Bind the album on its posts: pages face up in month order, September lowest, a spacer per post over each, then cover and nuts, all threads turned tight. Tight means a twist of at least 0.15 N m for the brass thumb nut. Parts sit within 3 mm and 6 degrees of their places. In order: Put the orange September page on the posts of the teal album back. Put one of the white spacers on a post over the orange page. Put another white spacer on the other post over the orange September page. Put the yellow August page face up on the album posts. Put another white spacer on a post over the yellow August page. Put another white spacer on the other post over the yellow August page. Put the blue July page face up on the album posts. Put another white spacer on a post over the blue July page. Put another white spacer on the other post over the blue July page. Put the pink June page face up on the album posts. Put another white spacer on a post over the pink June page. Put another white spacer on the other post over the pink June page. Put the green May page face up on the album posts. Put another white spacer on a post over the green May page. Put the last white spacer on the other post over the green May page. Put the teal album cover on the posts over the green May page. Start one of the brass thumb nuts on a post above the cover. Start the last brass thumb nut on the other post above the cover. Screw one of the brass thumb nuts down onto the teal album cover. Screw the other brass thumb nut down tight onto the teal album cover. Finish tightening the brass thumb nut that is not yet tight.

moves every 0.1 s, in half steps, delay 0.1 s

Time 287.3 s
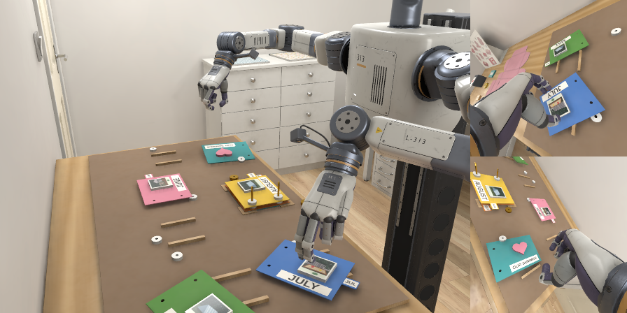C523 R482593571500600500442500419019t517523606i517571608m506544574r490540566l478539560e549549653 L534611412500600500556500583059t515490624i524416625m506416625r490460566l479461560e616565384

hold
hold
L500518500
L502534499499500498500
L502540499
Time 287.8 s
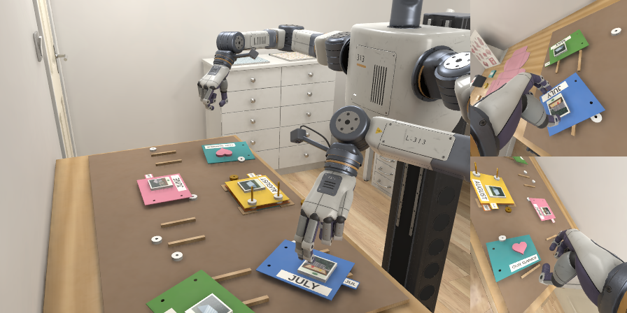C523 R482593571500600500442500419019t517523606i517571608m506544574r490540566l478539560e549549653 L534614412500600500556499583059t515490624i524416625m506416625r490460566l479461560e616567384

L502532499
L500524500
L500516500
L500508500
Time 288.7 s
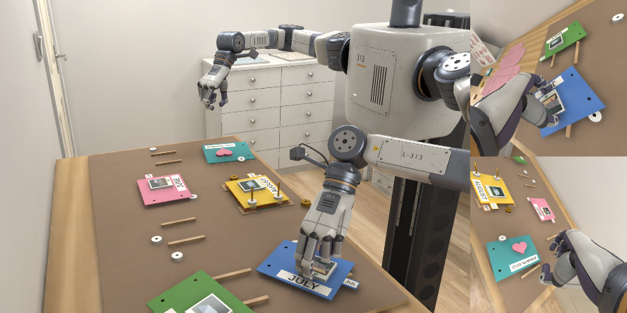C523 R482593571500600500442500419019t517523606i517571608m506544574r490540566l478539560e549549653 L534621412501600500556500583055t515488624i524419625m506419625r490460566l479461560e617568385

Lt500501500i500505500m500502500
Lt500495500i500502500m500502500l500500499
Lt500492499m500503499r500499498l500500498
Lt500490499i500502500m500504499r500500497l500500497
Li499504499r500500497
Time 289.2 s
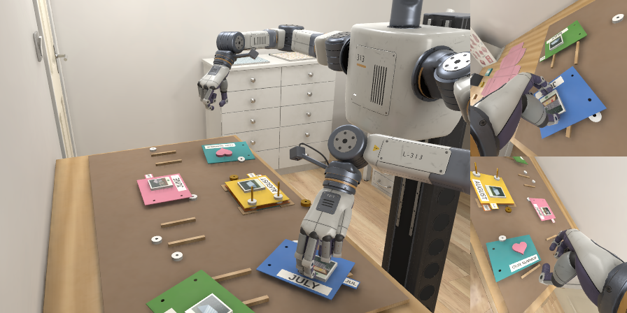C523 R482593571500600500442500419019t517523606i517571608m506544574r490540566l478539560e549549653 L534620412501600500556500583049t515485624i524421626m506422625r490460565l479461558e617568385

Li499505500m500504500r500500497l500499498
L500504500t501494500m500504500r500499498
Lt501493500i500504500r500499498l500499498
L500502500t501492499m500505499r500499498
L500492500t501491498i500504499r500499498l500499498
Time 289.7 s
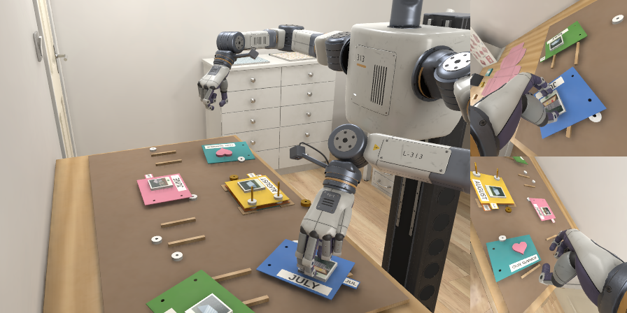C523 R482593571500600500442500419019t517523606i517571608m506544574r490540566l478539560e549549653 L534620412500600500556500583041t515482624i523426625m506424625r490459561l478460555e617568385

L498478501t501490498r500499498
L498460507500508500500t501489498i500504499m500506498r500499498l500500498
L497452515500518500500t501487498m500507498r500499498l500500498
L491456527500532500500
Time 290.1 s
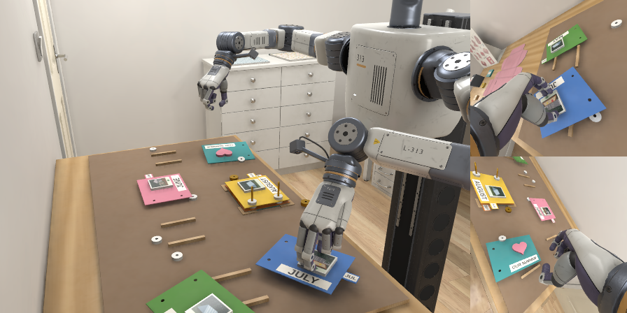C523 R482593571500600500442500419019t517523606i517571608m506544574r490540566l478539560e549549653 L534615413501600500559500581041t515481624i524426625m506424625r490458558l478459553e617566384

L487468538500548500500
L483480547500558500500t501486497i499505499r499499498l500499499
L483488552501564502500
L484492554501564502500
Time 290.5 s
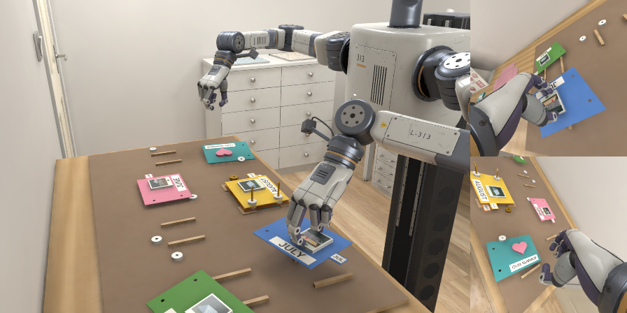C523 R482593571500600500442500419019t517523606i517571608m506544574r490540566l478539560e549549653 L531608423500600500587500550041t514481624i523426625m506423625r490457556l478458551e618564384

L483492552500564500500e505490496
L483492552500564500500e496490498
L483492552503564500500
L483494552503566500500
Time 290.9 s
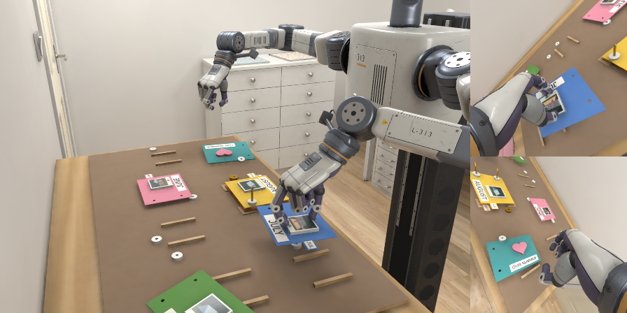C523 R482593571500600500442500419019t517523606i517571608m506544574r490540566l478539560e549548653 L527607434500600500600500505041t514481624i523426625m506423625r489457556l478458551e617563384

L483492552500566500500
L481492553500566500500
L481492553500566500500
L483492552501564502500
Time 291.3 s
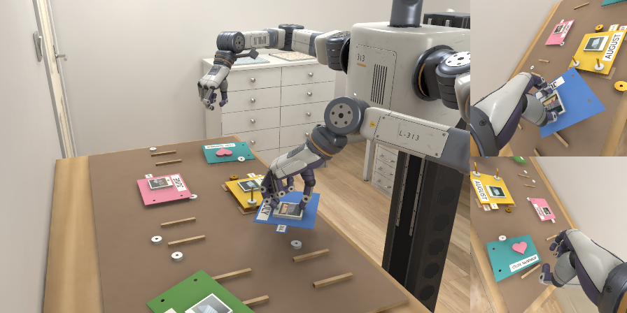C523 R482593571500600500442500419019t517523606i517571608m506544574r490540566l478539560e549548653 L524605444501600500593499464041t514481624i523426625m506423625r489457556l478458551e610564384

L484492554501566502500
L483494552500564500500
L483494552500564500500
L481492553500566500500
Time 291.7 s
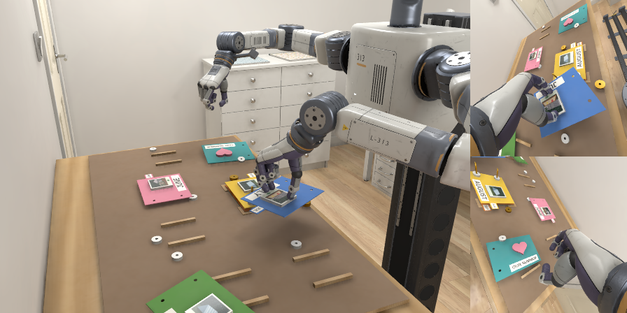C523 R482593571500600500442500419019t517523606i517571608m506544574r490540566l478539560e549548653 L520603456500600500562500421041t514481624i523426625m506423625r489457556l478458551e597568387

L483492552500564500500e422504527
L484492554500566500500
R500500500 L484492551500564500500
L483492552500564500500
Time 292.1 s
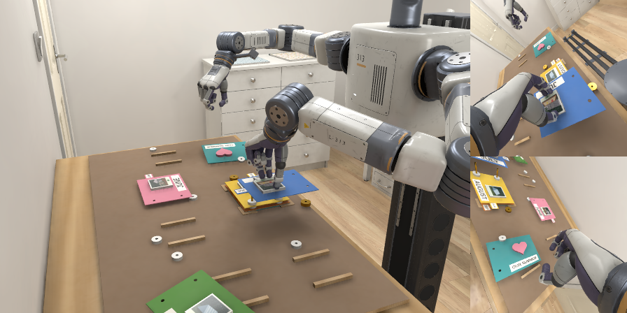C523 R482593571500600500442500419019t517523606i517571608m506544574r490540566l478539560e549549653 L516602468500600500519500402041t514481624i523426625m506423625r489457556l478458551e580569394

L481492553500564500500
L482492555500566500500
L484492554500566500500
L483494552500564500500
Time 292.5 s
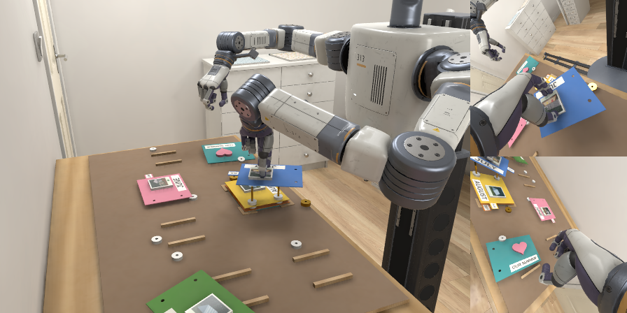C523 R482593571500600500442500419019t517523606i517571608m506544574r490540566l478539560e549549653 L513600477500600500477500403041t514481624i523426625m506423625r489457556l478458551e563570406

L483494552500564500500e428484570
L483492552500564500500
L484492554498564501500
L484494554498564501500e441460580
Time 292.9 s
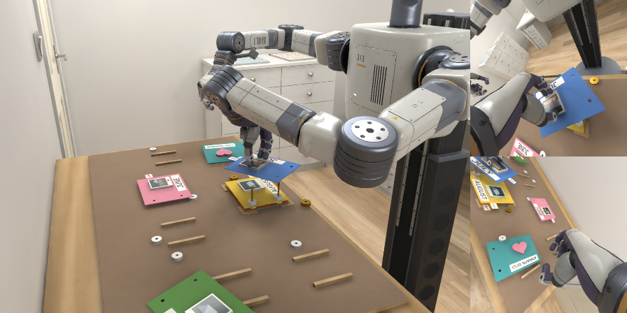C523 R482593571500600500442500419019t517523606i517571608m506544574r490540566l478539560e549549653 L510599488500600500435500424041t514481624i523426625m506423625r489457556l478458551e548567423

L483494552500562500500e449432574
L485500542500552500500e460434565
L489508534501542502500e468448559
L493518521501528502500e483470537
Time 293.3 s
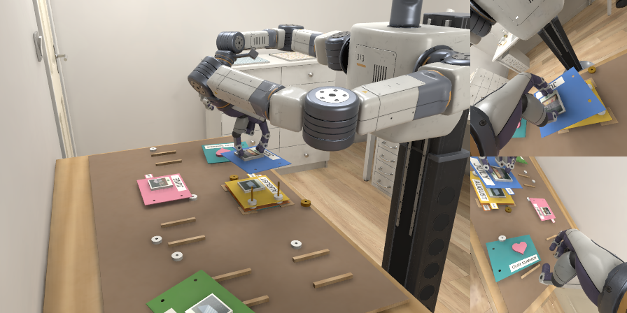C523 R482593571500600500442500419019t517523606i517571608m506544574r490540566l478539560e549548653 L506599499500600500409500459041t514481624i523426625m506423625r489457556l478458551e539554437

L496522511500514500500e492490522
L500518503500504500500e496500508
hold
hold
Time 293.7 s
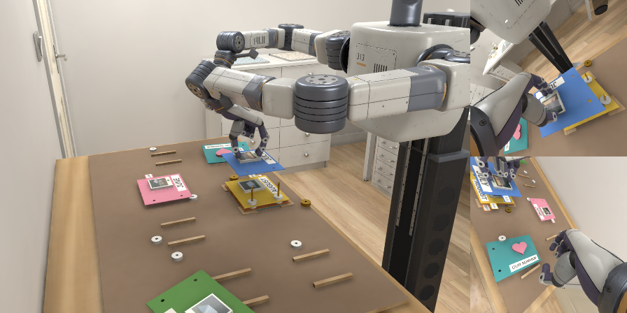C523 R482593571500600500442500419019t517523606i517571608m506544574r490540566l478539560e549549653 L506602501500600500406500465041t514481624i523426625m506423625r489457556l478458551e538553440

hold
hold
L506502482
L511504466500498500500
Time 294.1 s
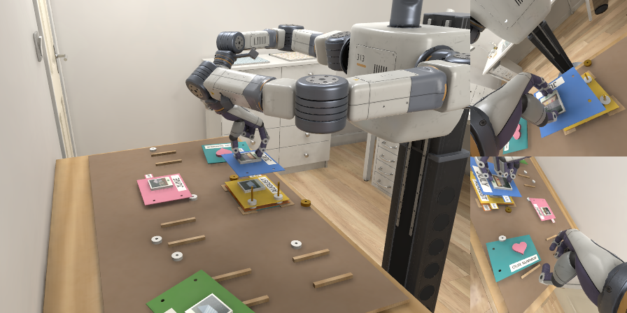C523 R482593571500600500442500419019t517523606i517571608m506544574r490540566l478539560e549548653 L506602501500600500406500465041t514481624i523426625m506423625r489457556l478458551e539553438

L511512463502496499500
L509518473
L506518488
L502514499
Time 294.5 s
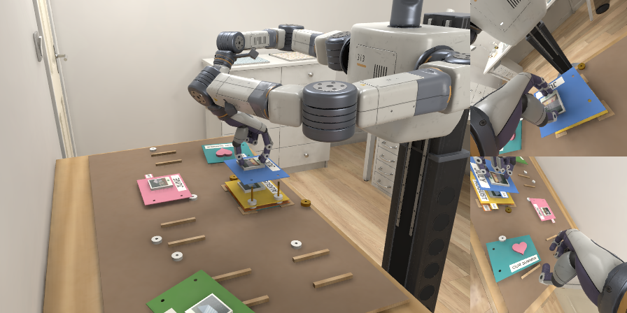C523 R482593571500600500442500419019t517523606i517571608m506544574r490540566l478539560e549548653 L508605494500600501407500463041t514481624i523426625m506423625r489457556l478458551e541555433

L500508503
hold
hold
hold
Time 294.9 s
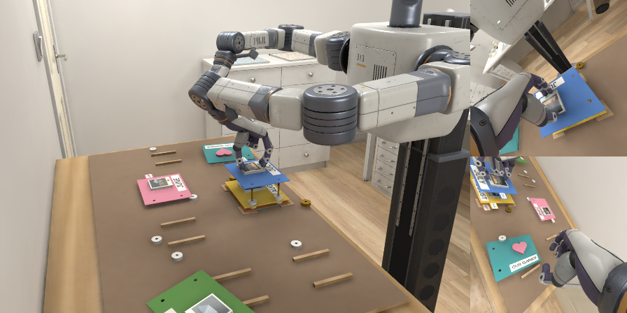C523 R482593571500600500442500419019t517523606i517571608m506544574r490540566l478539560e549548653 L508606494500600501407500463041t514481624i523426625m506423625r489457556l478458551e541556433

L500500500
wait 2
L500502500
L502504499
L502506499
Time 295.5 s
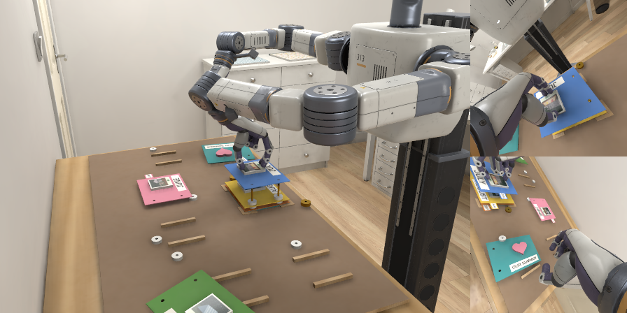C523 R482593571500600500442500419019t517523606i517571608m506544574r490540566l478539560e549548653 L508607494500600501407500463041t514481624i523426625m506423625r489457556l478458551e541556433

L500506500
L500506500
L500506500
hold
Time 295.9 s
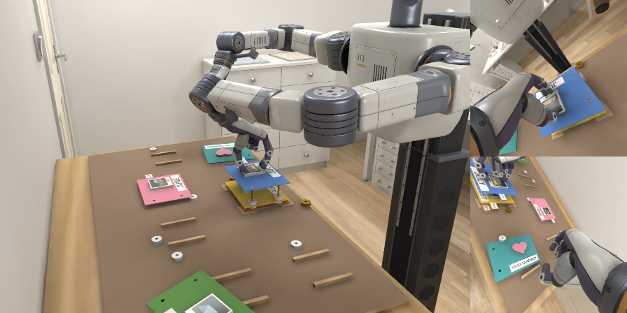C523 R482593571500600500442500419019t517523606i517571608m506544574r490540566l478539560e549548653 L508608494500600501407500463041t514481624i523426625m506423625r489457556l478458551e541557433

hold
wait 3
L500510500
L500520500
L500526500
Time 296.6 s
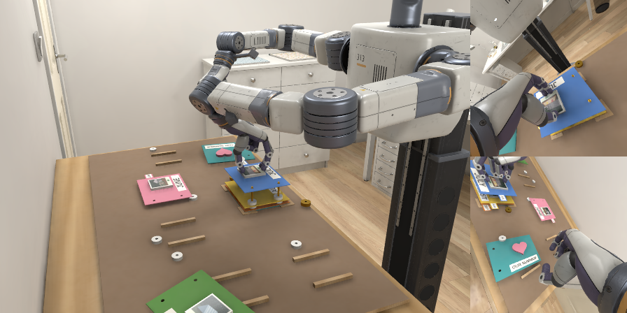C523 R482593571500600500442500419019t517523606i517571608m506544574r490540566l478539560e549548653 L508611494500600501407500464041t514481624i523426625m506423625r489457556l478458551e541558433

L500524500e498506504
L500524500
L500522500
L500518500
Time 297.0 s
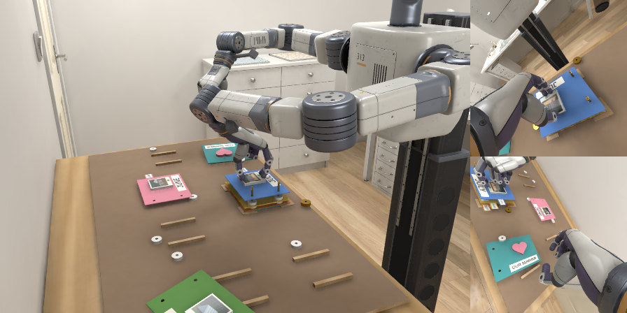C523 R482593571500600500442500419019t517523606i517571608m506544574r490540566l478539560e549548653 L508616494500600501407501463041t514481624i523426625m506423625r489457556l478458551e541560433

L500512500
L500508500
Lt502487498
Lt502491499i500502500m500505499r500501502l501501501
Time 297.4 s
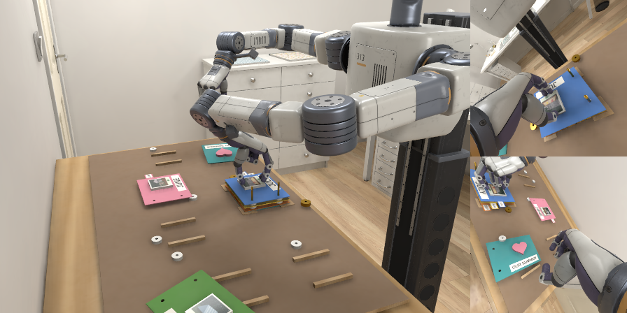C523 R482593571500600500442500419019t517523606i517571608m506544574r490540566l478539560e549548653 L508617494500600501407501463041t514481624i523426625m506423625r489457556l478458551e541561434

Lt501500500i500497500m500499500r500501503l501501503
Lt501505500i500494500m500496500r501502508l501503506
Lt501507500i500493500m500495500l501502507
Lt501508500i500494500r500501505
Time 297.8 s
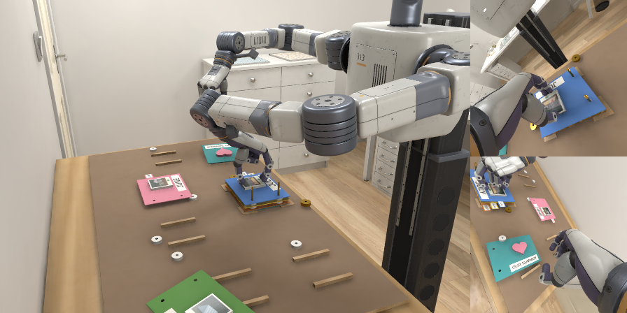C523 R482593571500600500442500419019t517523606i517571608m506544574r490540566l478539560e549548653 L508617494500600501407500464050t515485624i523420625m506419625r490459564l479461558e541561434

Li500498500m500499500r500501503l500500502
Ll500500501
Lt500499500
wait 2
R479508499 L502474496500496500500t499502500i500498500m500497500
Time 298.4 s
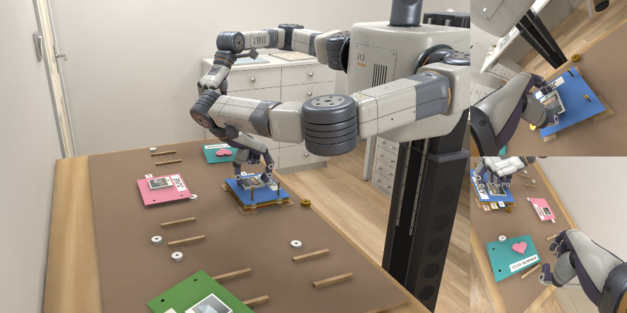C523 R482593571500600500442500419019t517523606i517571608m506544574r490540566l478539560e549548653 L508617494500600501407500463054t516488624i523419625m506419625r490460566l479461560e541561434

R453518499500502500500 L504448486500490500500
R428528499 L509438467500474500500m500498500e523466446
R413534500500504500500e442520472 L520446448499456498500
R405536499500504500500e439514469 L526462430499442498500
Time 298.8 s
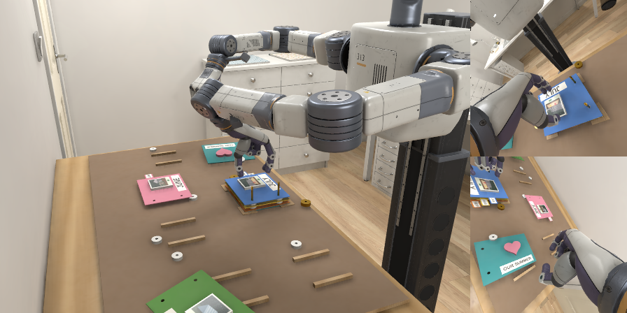C523 R471597571500600500441500419019t517523606i517571608m506544574r490540566l478539560e540552649 L510607489500600500413500451058t515490624i523417625m506417625r490460566l479461560e546555423

R402536499501504502500 L532476421500436500500
R402538499501504502500 L533488417500434500500
R403538501501504502500 L532490421502434499500
R402538502501504502500 L530490419502432499500
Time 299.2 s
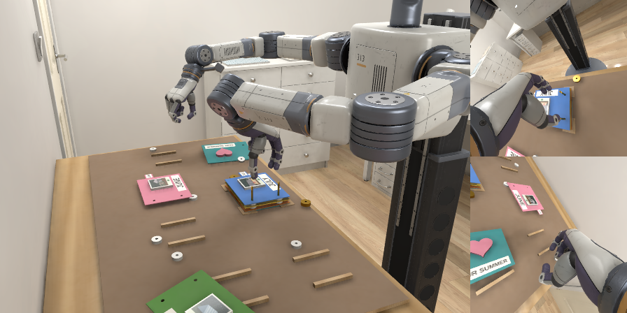C523 R451605571501600500438500421019t517523606i517571608m506544574r490540566l478539560e527555640 L516602473500600500444500417058t515490624i523417625m506417625r490460566l479461560e564554402

R406538501501504502500 L530488419500432500500
R418540499500504503500 L532488418500432500500e617486435
R433540500500504503500e461514454 L533490420500434500500e614482444
R457536501 L533488420500434500500
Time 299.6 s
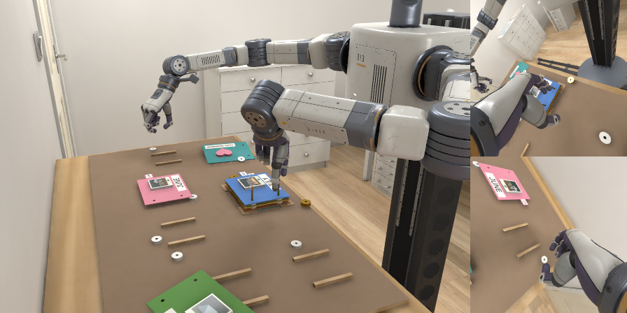C523 R431615571500600500436500423019t517523606i517571608m506544574r490540566l478539560e516560629 L524600454500600500496500400058t515490624i523417625m506417625r490460566l479461560e589552388

R480530501 L532488421500434500500
R496518501 L532488421500434500500
L532488421500434500500
R501500502 L533488420500434500500
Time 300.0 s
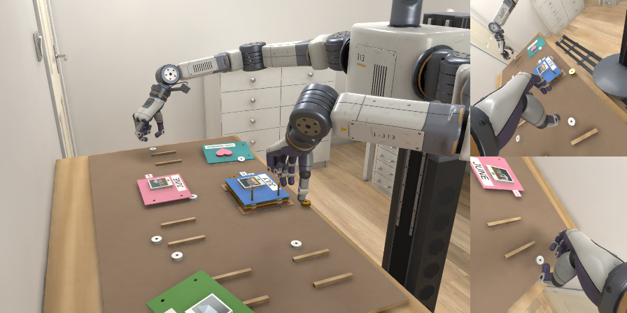C523 R428619571500600500436500423019t517523606i517571608m506544574r490540566l478539560e514561627 L530597437500600500544500410058t515490624i523417625m506417625r490460566l479461560e613550383

L532488421499434498500
L532488421499434498500
L532490421500434500500
L530490422500436500500
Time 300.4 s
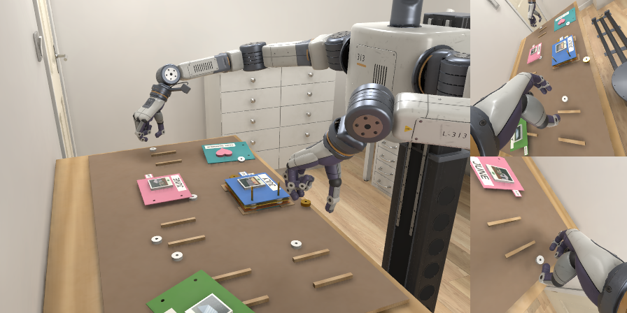C523 R428619571500600500436500423019t517523606i517571608m506544574r490540566l478539560e515561627 L537595420500600500581500441058t515490624i523417625m506417625r490460566l479461560e634549384

L528490429500440500500
L522492444500452500500
L516496462499468498500
L507498479499482498500
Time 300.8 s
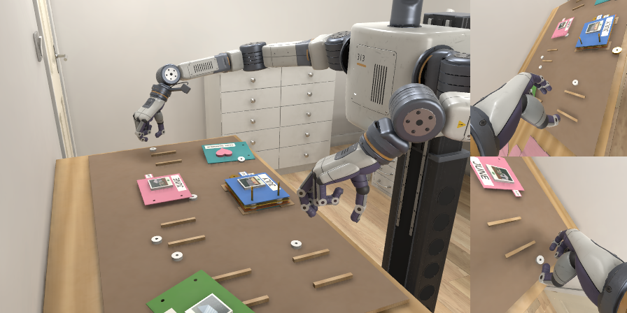C523 R428619571499600500436500423019t517523606i517571608m506544574r490540566l478539560e515561627 L542593408500600500596500473058t515490624i523417625m506417625r490460566l479461560e645549387

hold
hold
L500500500
hold
hold
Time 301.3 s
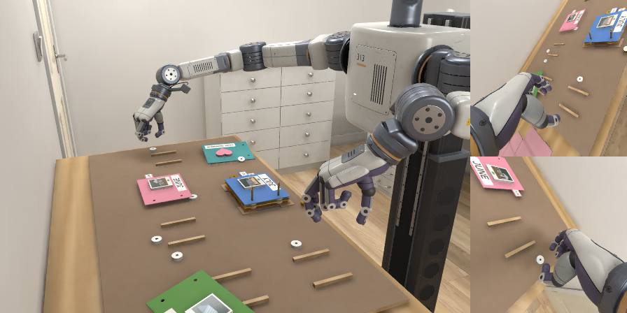C523 R428619571500600500436500423019t517523606i517571608m506544574r490540566l478539560e515561627 L542593407500600500597500476058t515490624i523417625m506417625r490460566l479461560e646549387

R500520500
R500540500500500497500
R500546500
R499540498
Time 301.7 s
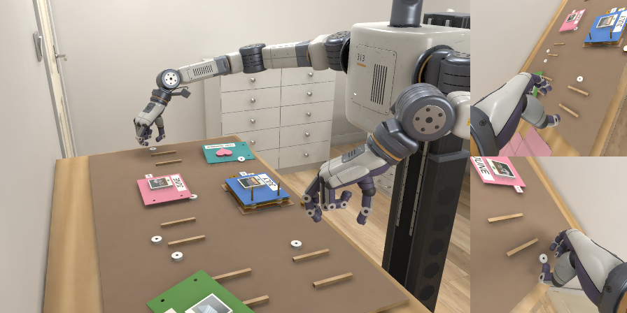C523 R428625571501600500436501423019t517523606i517571608m506544574r490540566l478539560e514564626 L542593407500600500597500476058t515490624i523417625m506417625r490460566l479461560e646549387

R499528498
R500520500
R500508500
hold
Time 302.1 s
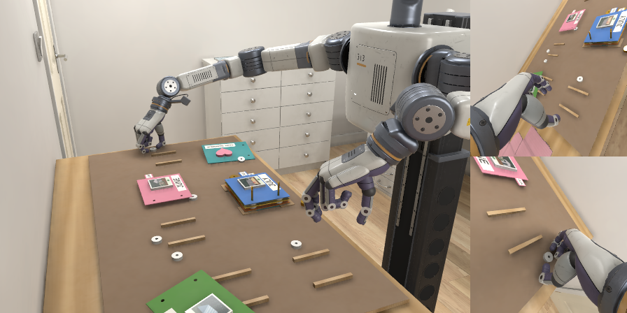C523 R428629571500600500436500423019t517523606i517571607m506544574r490540566l478539560e514565625 L542593407500600500597500475058t515490624i523417625m506417625r490460566l479461560e646549387

R501506502500500500500
Rt500505500i500496501
hold
hold
R501508502i500495500
